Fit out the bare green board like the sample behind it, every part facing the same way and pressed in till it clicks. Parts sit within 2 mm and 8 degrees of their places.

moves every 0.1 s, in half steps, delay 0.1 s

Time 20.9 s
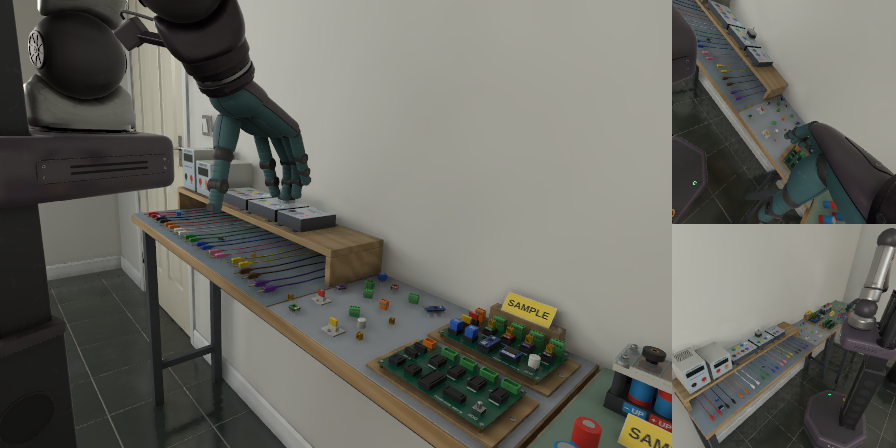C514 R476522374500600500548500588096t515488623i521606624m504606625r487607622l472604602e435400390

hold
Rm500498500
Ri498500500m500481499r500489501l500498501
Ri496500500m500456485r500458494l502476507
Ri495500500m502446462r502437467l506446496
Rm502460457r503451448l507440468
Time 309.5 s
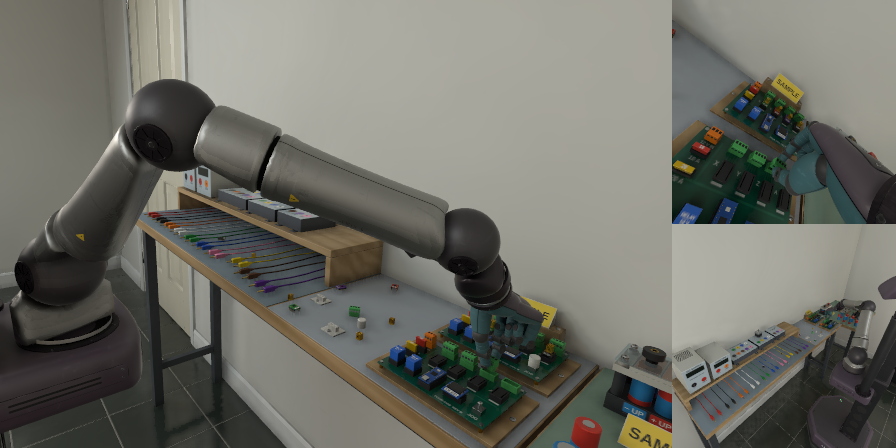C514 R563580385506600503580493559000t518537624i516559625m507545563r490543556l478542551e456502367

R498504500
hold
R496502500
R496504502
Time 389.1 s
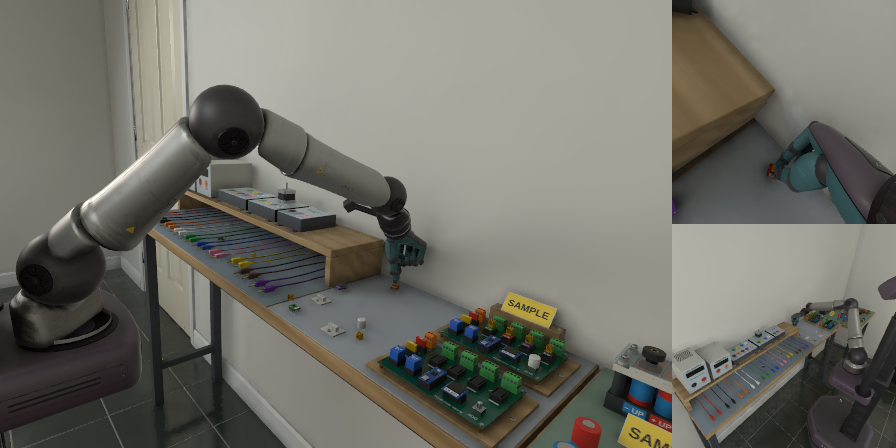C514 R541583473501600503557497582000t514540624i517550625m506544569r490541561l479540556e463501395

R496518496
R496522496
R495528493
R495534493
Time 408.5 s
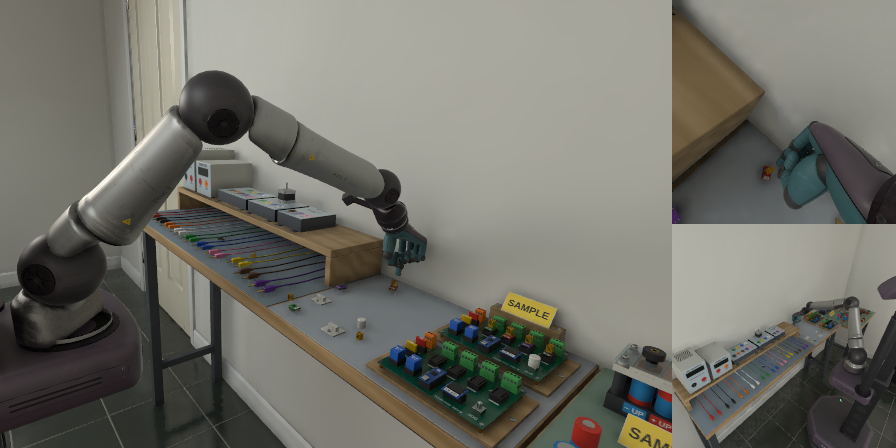C514 R541580472501600502566497575000t522546581i517552625m506544574r490540566l477538560e459497397

R498500496514462497500i500498500
R498498496518450498500e550574417
R499498494522442498500
R499496494524440498500
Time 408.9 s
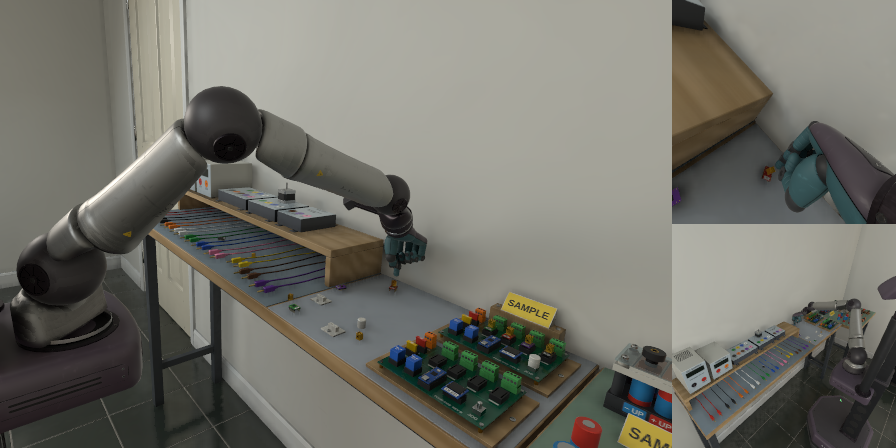C514 R540580472501600509549491587000t521545580i517548625m506544574r490540566l478538560e465504388

R499496494524440498500
R498498496522442496500
R500500496520446498500
R500500496518452498500
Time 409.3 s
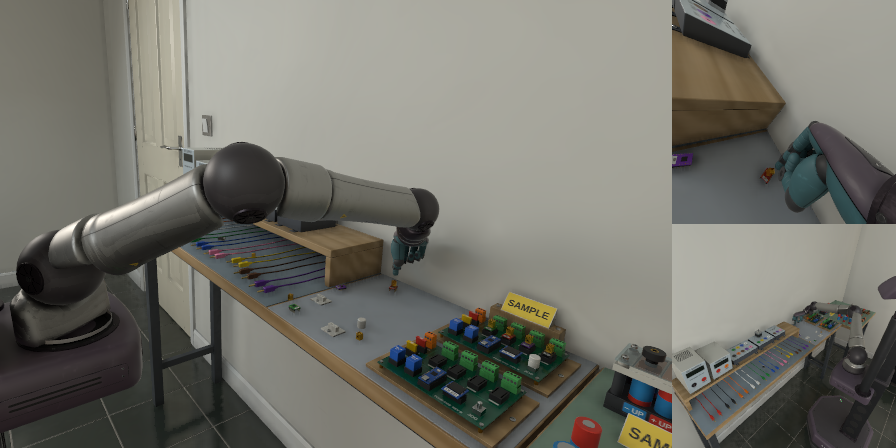C514 R540580471497597523515478596000t521544580i517547624m506544574r490540566l478538560e474521378

R498500498514460499500
R498500498512468499500
R496502500508478499500
R498504500506486499500
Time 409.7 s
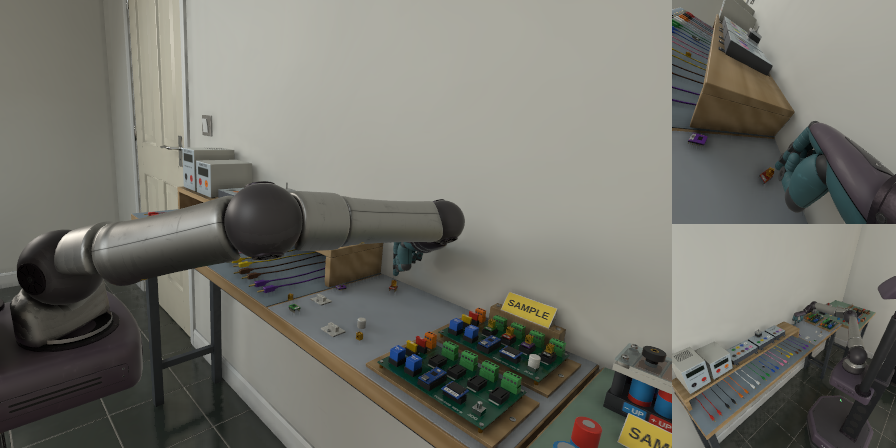C514 R541580471491595530490469594000t521544580i517547624m506544574r490540566l478538560e479532380

R496508502
R498510500
hold
hold
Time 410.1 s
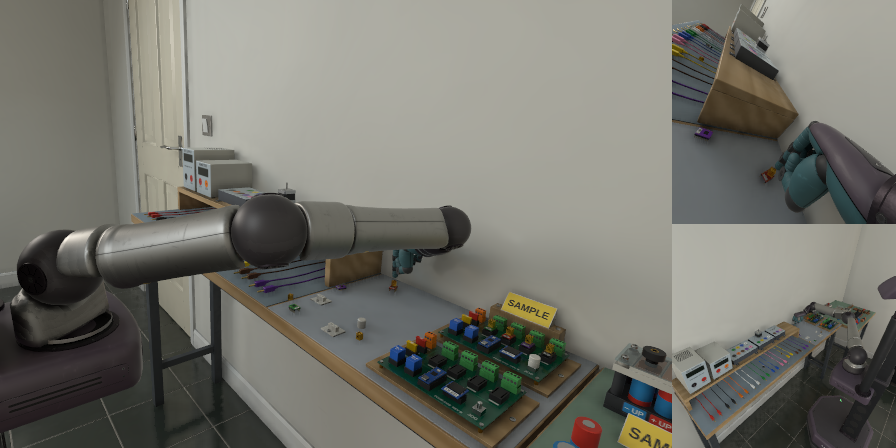C514 R540581471489594532484466593000t521544580i517547624m506544574r490540566l478538560e480535382

hold
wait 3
R496498502
hold
hold
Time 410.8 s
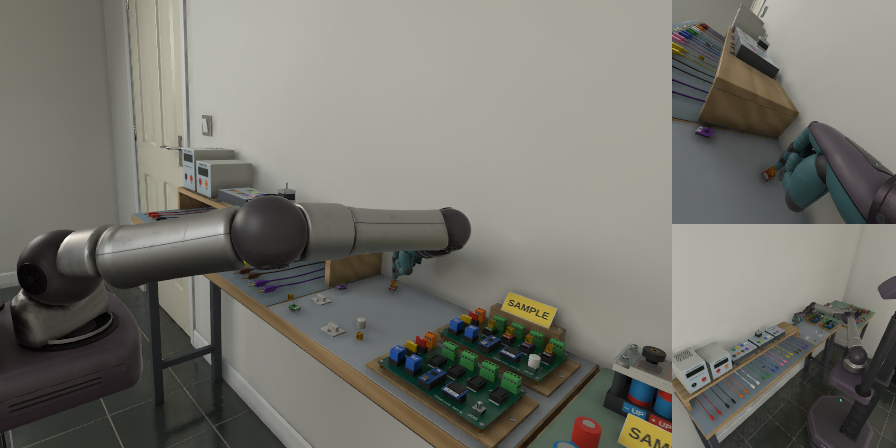C514 R540582471489594532484466593000t521544580i517547624m506544574r490540566l478538560e480535382

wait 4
R498500500498498500500
R496504502
R496506502
R496506500
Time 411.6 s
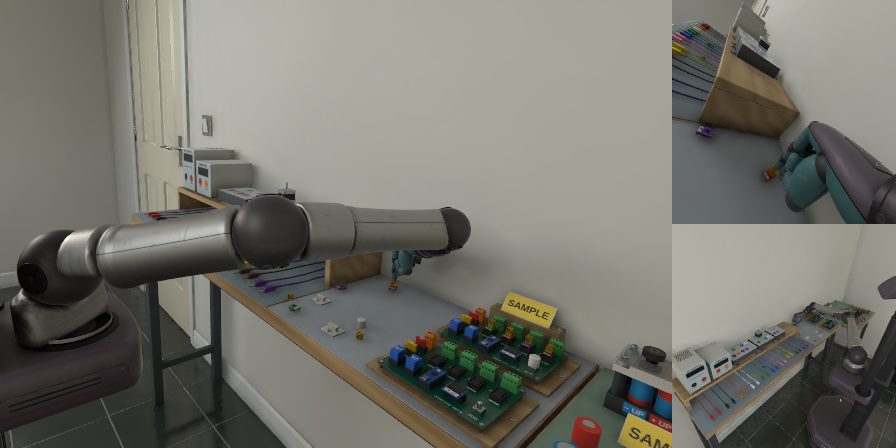C514 R540582471489594531483467593000t521544580i517547624m506544574r490540566l478538560e480535382

R498504500
R498506500
R498506500
R498508498
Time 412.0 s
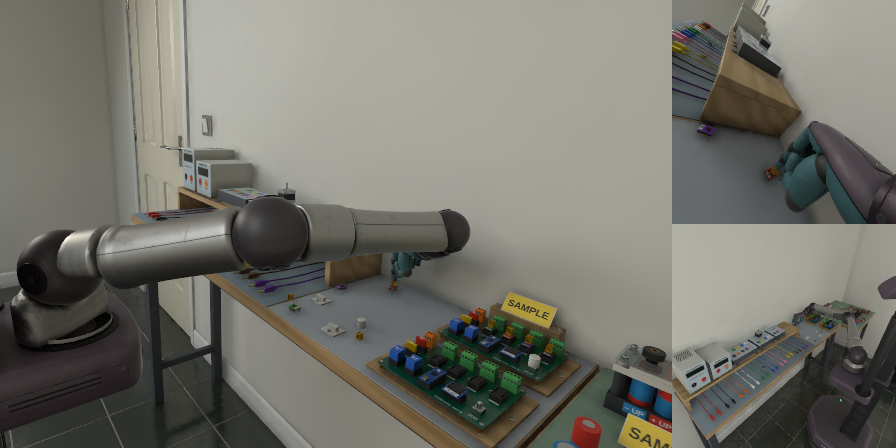C514 R540583471489594531483467593000t521544580i517547624m506544574r490540566l478538560e481536382

R498510498
R498512498
R496514498498510502500
R496512498498522502500
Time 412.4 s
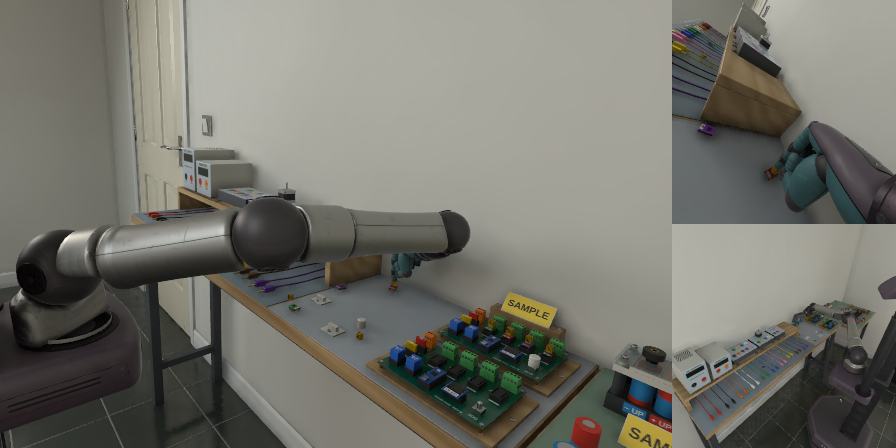C514 R540583471489594532483467593000t521544580i517548625m506544574r490540566l478538560e481536382

R496512498498532500500
R496512498498538500500
R494512497498540500500
R494512497498540500500
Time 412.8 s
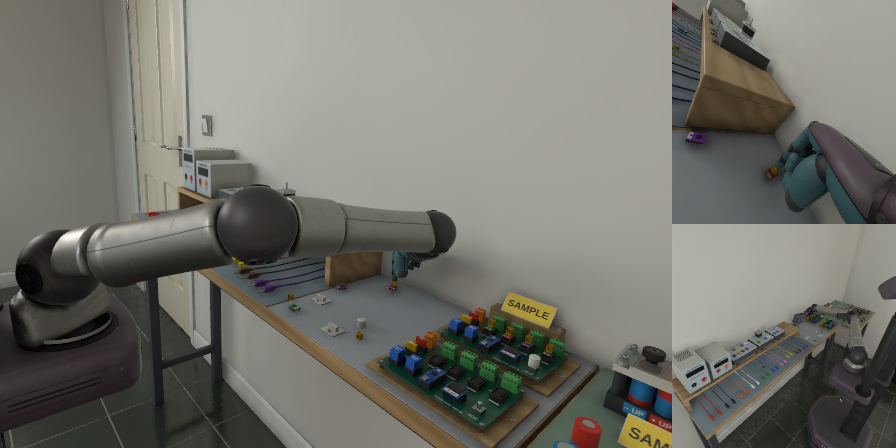C514 R540584471495594533501467594000t521544580i517548625m506544574r490540566l478538560e478532376

R494512497500538500500
R494512497500536500500
R496512498498524500500
R496512498498512500500
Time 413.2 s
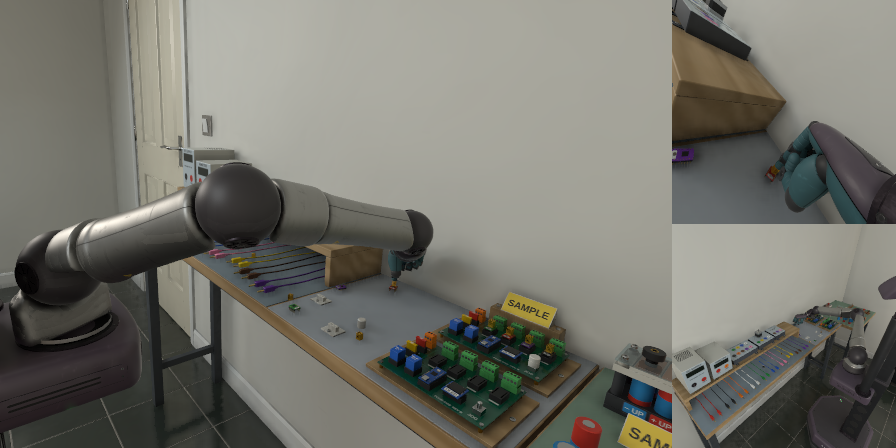C514 R540584471502594534522467592000t521544580i517548625m506544574r490540566l478538560e473525371

hold
hold
hold
Ri500499500
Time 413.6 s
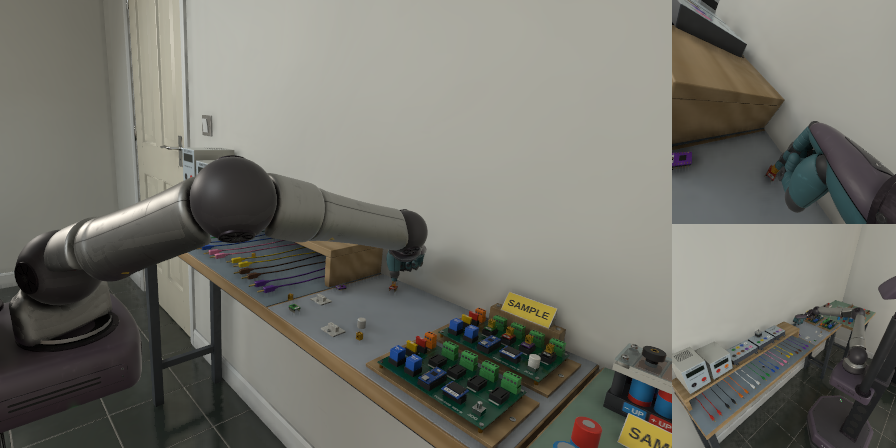C514 R540584471504594533525467591000t521544580i517548625m506544574r490540566l478538560e472523370

hold
hold
hold
hold
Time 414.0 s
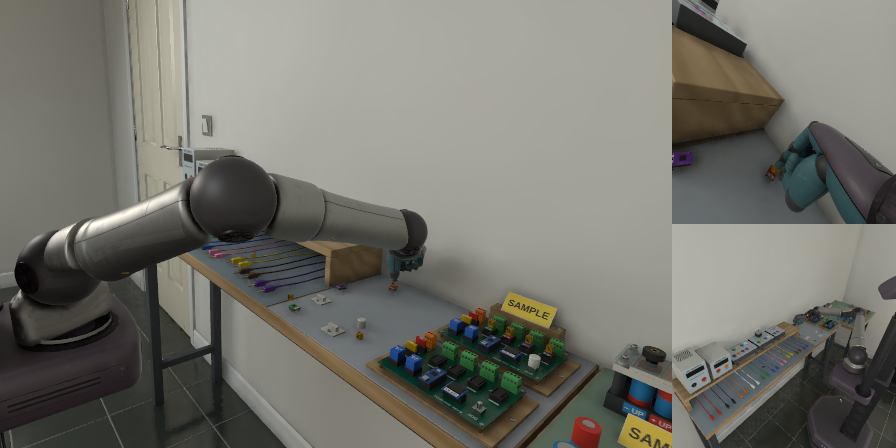C514 R540584471504594533525467591000t521544580i517548625m506544574r490540566l478538560e472523370

hold
hold
hold
hold
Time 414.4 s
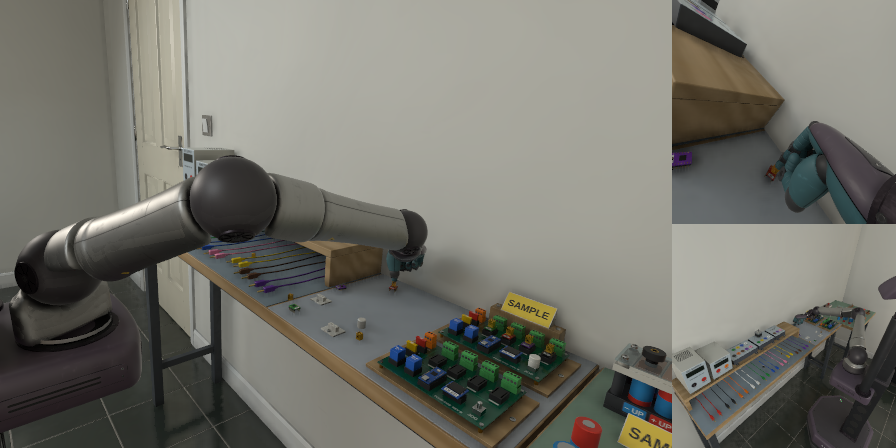C514 R540584471504594533525467591000t521544580i517548625m506544574r490540566l478538560e472523370

hold
hold
Ri500498499
hold
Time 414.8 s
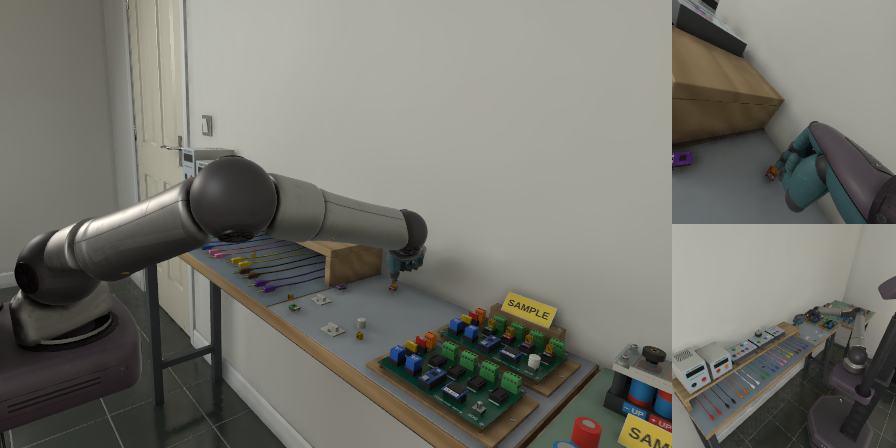C514 R540584471504594533525467591000t521544580i517548625m506544574r490540566l478538560e472523370

Ri501497499
Ri500498499
hold
Ri500497499
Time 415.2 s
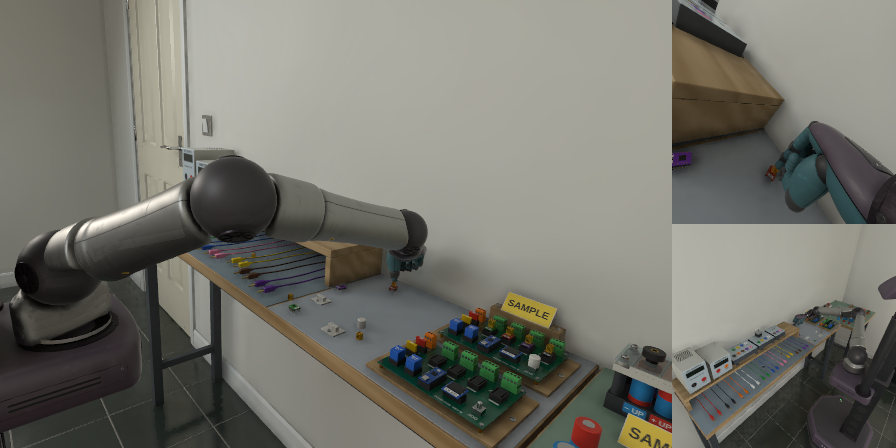C514 R540584471504594533525467591000t521544580i517548624m506544574r490540566l478538560e472523370

hold
hold
Ri501497499
R496510500498504500500
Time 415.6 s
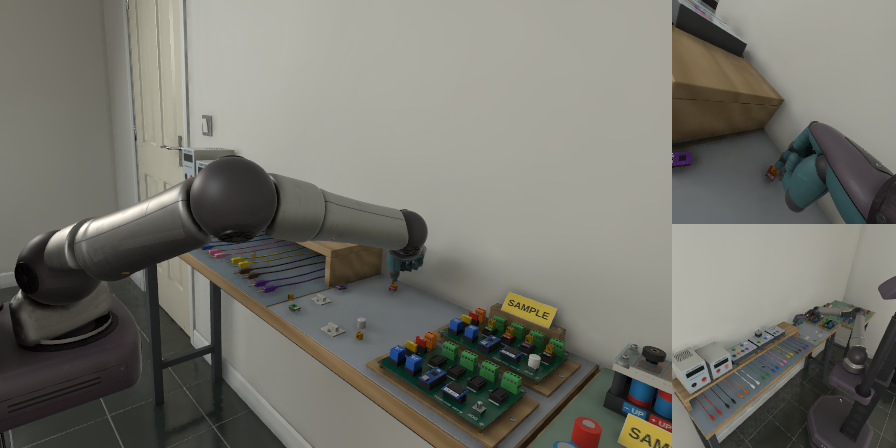C514 R540584471504594533525467591000t521544580i517547624m506544574r490540566l478538560e472523370

R496510500498516500500
R494510499498528500500i500497499
R494510497500536500500
R494510497500536500500i500499499
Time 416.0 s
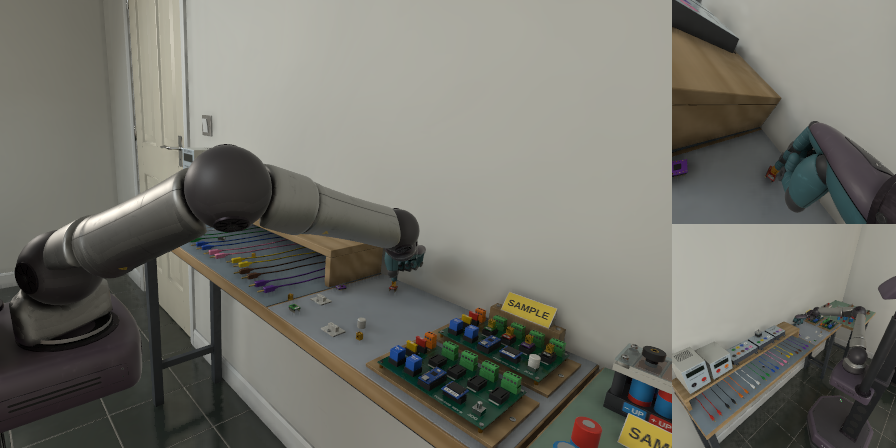C514 R540584471507594532535467588000t521544580i518547624m506544574r490540566l478538560e470519370

R494512497
R496514498498512500500i500499500
R496518498498504502500i500498500
R496524496
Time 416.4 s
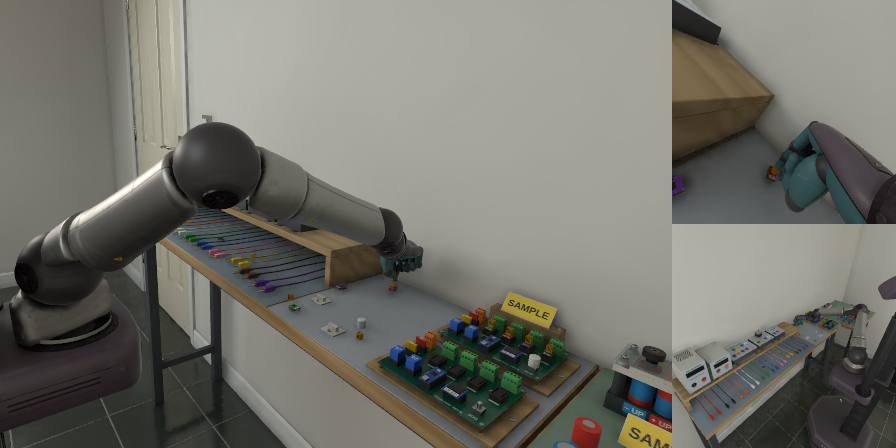C514 R540584471512594531546467582000t521544580i517548624m506544574r490540566l478538560e467513371

R496530496
R496532496i500499500
hold
R496532498
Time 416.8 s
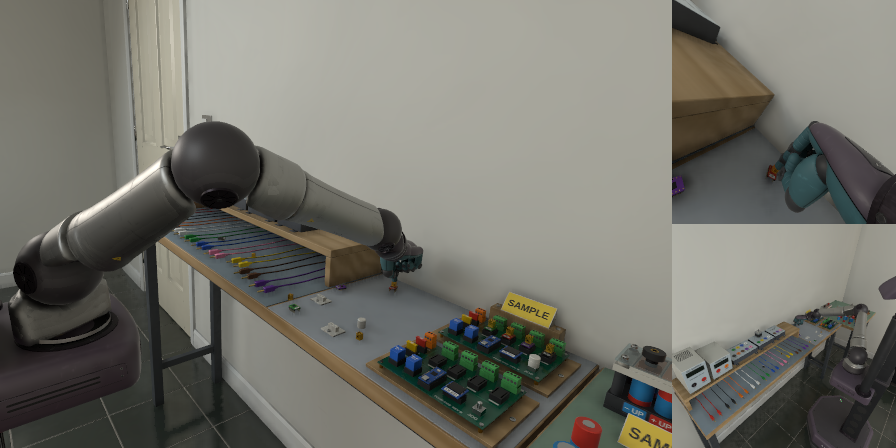C514 R540584470512594532547466582000t521544580i517548625m506544574r490540566l478538560e467513371

hold
Ri500498499
hold
Ri500497499
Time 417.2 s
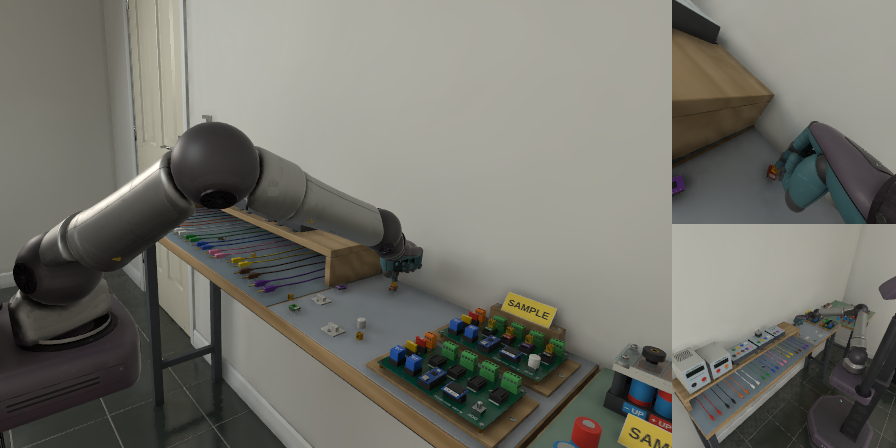C514 R540584470512594532547466582000t521544580i517549625m506544574r490540566l478538560e467513371

Ri499500500
Ri500499500
Ri501496498
Ri501496498
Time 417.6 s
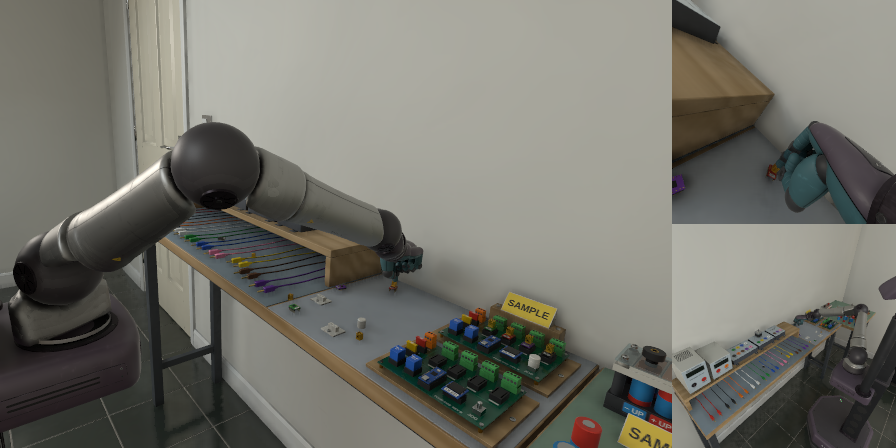C514 R540584470512594532547466582000t521544580i517551625m506544574r490540566l478538560e467513371

Ri501496498
Ri501495498
Ri501494498
Ri501493498
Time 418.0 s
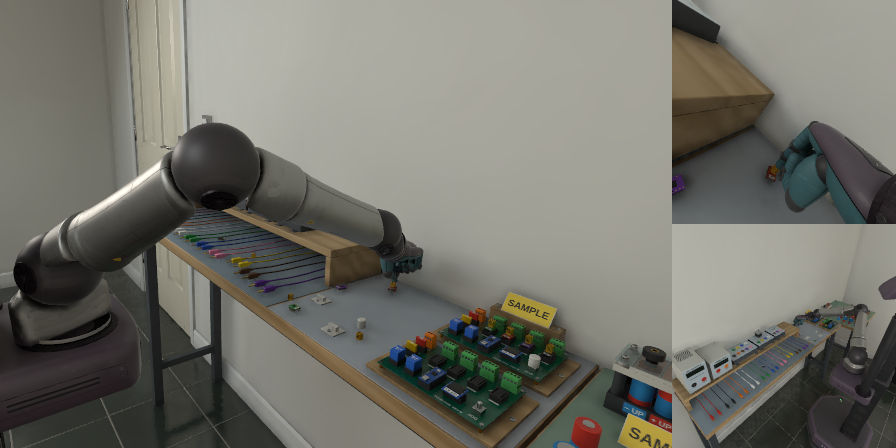C514 R540584470512594532547466582000t521544580i518548623m506544574r490540566l478538560e467513371

hold
Ri501493498
Ri501493497
hold
